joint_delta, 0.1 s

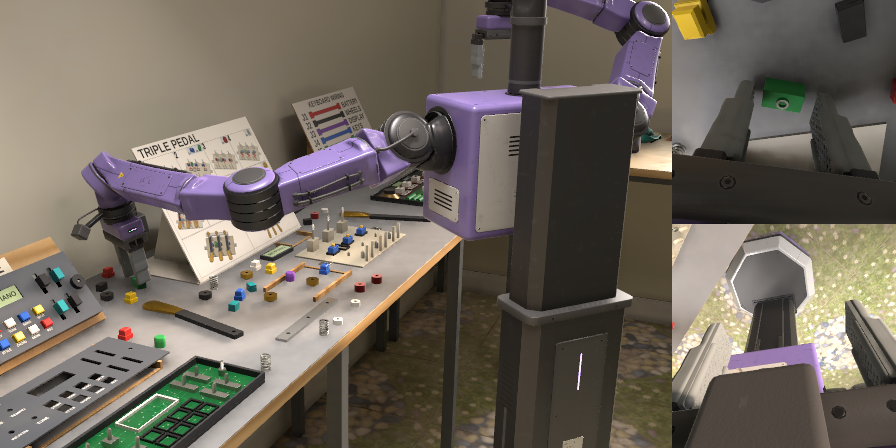R joints 141 44 86 110 87 134 -158, 334 -131 386, 0 0 -100, 0 -100 0, 94. L joints 150 107 39 67 -56 -117 -67, 333 692 30, 5 -20 -98, 96 27 -1, 46. Torso joints 687. Base. Camera -1207 917 597, 88 -37 -30, -39 -92 0

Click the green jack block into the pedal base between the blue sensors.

R500500500500500500500500 L502503488498492517489500 B500500500
